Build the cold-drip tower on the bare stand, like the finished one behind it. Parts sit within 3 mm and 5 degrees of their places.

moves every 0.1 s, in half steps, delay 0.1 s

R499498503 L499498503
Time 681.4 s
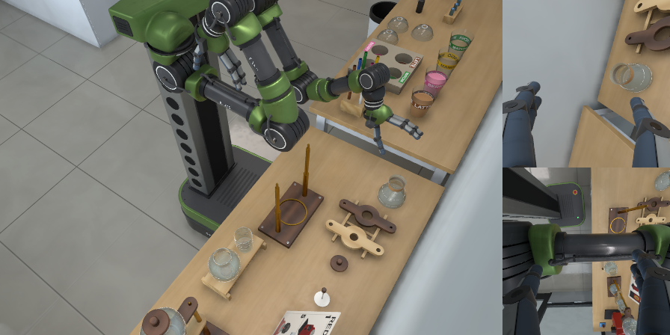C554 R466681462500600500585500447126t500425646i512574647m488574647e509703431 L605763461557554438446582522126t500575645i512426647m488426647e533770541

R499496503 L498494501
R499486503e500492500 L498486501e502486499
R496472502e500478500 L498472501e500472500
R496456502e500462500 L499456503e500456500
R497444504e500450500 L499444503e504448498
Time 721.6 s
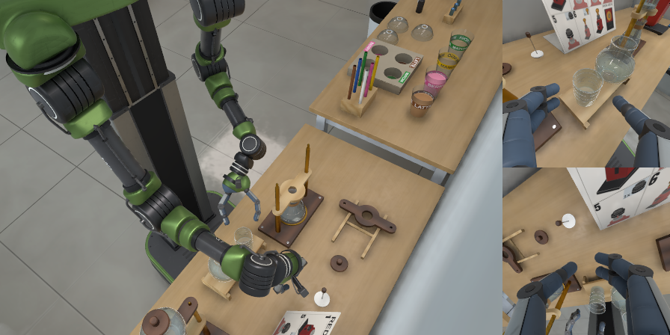C554 R509769352510599513421516441026t500478645i512521647m488521647e423728387 L474788410510558419401500488078t500548645i512453647m488453646e449728530

L498506492
R498500501 L499512482498498501500
L501524468
L502532458t500496500i500504500m500504500
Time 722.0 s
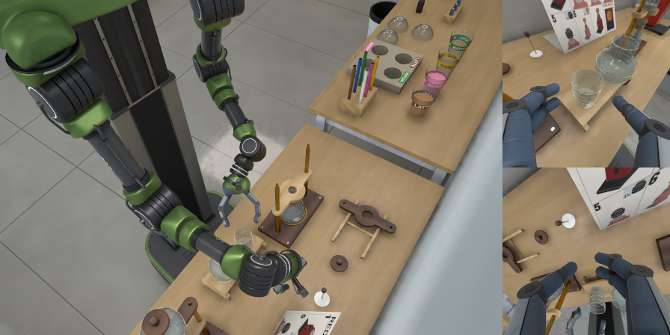C554 R509769352510599513421516441026t500478645i512521647m488521647e423728387 L474789408511557419401500487078t500548645i512453647m488453646e450728529

L504534452t500488500i500512500m500512500
L504532457t500488500i500512500m500512500
L503522469t500488500i500512500m500512500
L501512481t500496500i500503500m500503500
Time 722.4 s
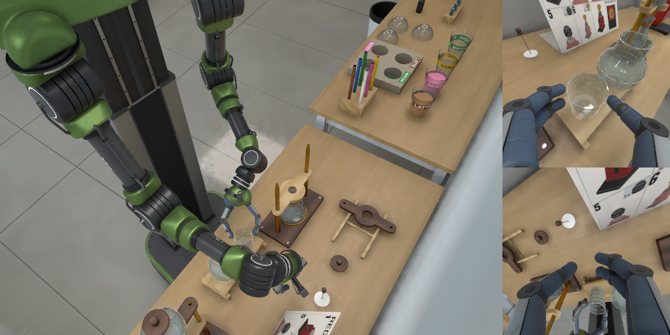C554 R509769352510599513421516441026t500478645i512521647m488521647e423728387 L475795400511557419401500487057t500538645i512463647m488463647e455732523

Lt500489498i500508499m500508499
Lt500480495i500515497m500514497
Lt500475492i500520495m500519495
Lt500477494m500518496
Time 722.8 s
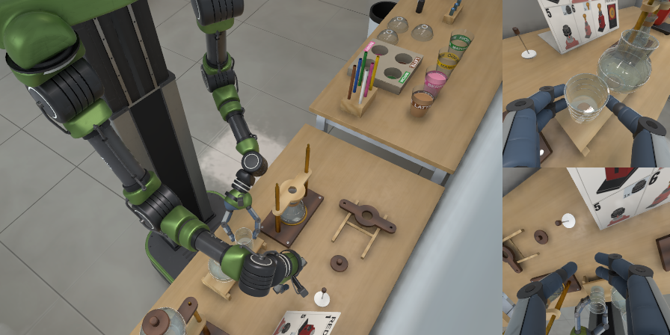C554 R509769352510599513421516441026t500478645i512521647m488521647e423728388 L475796398511557419401500487051t500534645i512465646m488467646e457733521

Lt500477493i500521495m500520495
Lt500478494m500519496
Li500520496m500518496
Lt500479495
Li500519496
hold
hold
L499502503t500480495m500517496
hold
hold
Lm500517497
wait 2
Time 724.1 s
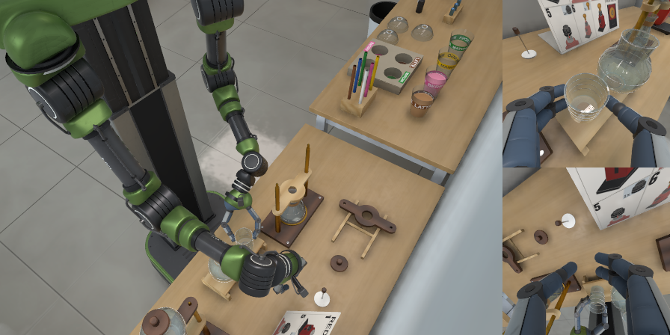C554 R509769352510599513421516441026t500478645i512521647m488521647e423728388 L475796398511557419401500487050t500533645i512466646m488467646e457733521

R513508507499504503500 L498494501
R532518512497508506500 L498482501
R562536521492514511500 L498464501
R585550527490520515500 L499448503
R598566524487528514500 L500436504499498498500
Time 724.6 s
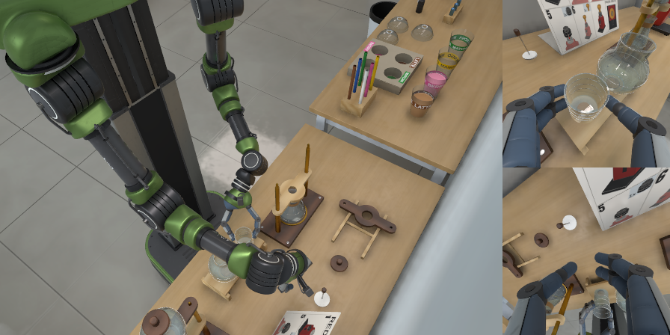C554 R514772353507599511418512444026t500478645i512521647m488521647e426727388 L475794398511557419401500487050t500533645i512466646m488467646e456732522

R598572517486534512500 L502430508499494498500
R585572502486536508500 L505428522500484500500
R567562489489534504500 L509426538500474500500
R540542485493524499500 L514428556500464500500
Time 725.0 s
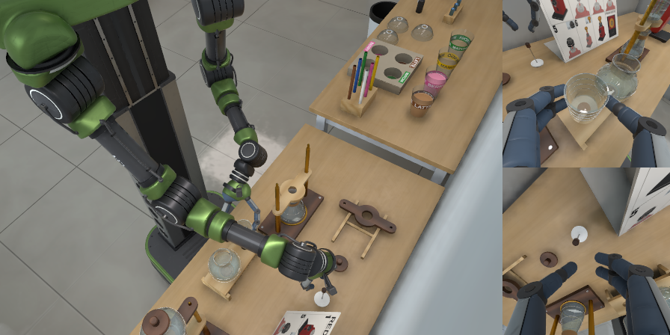C554 R531785356500600503409501459026t500478645i512521647m488521647e439720387 L476782400514557419401500483050t500533645i512466646m488467646e455731526

R519522489496514497500 L518428567500456500500
R504508495 L526432577498452501500t500481495i500518496m500516496
L533436582498452501500
L543442584498452501500
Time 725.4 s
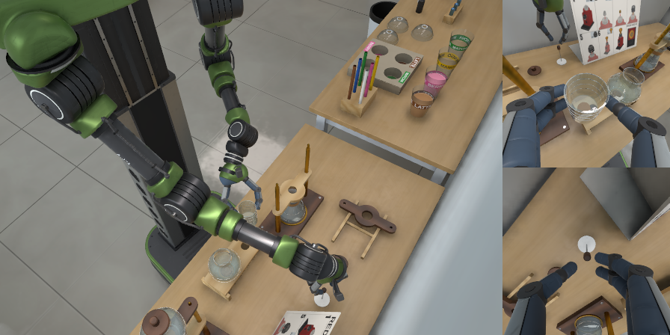C554 R536791354500600501405500470026t500478645i512521647m488521647e444716386 L480770411532558425408500460050t500533645i512466646m488467646e454723541

L553444580500452500500
L562446573499452498500
L568450563499452498500
L576460547499452498500
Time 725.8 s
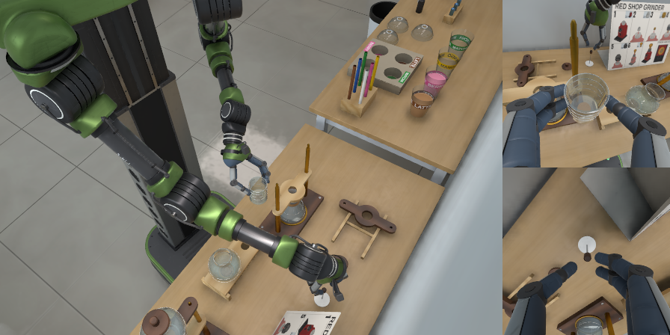C554 R536791354500600500405500470026t500478645i512521647m488521647e444716386 L489760425552558437423499436050t500533645i512466646m488467646e453713554

L583472532500452500500
L588488516502452499500
L588500502502454499500
L572508495502462499500
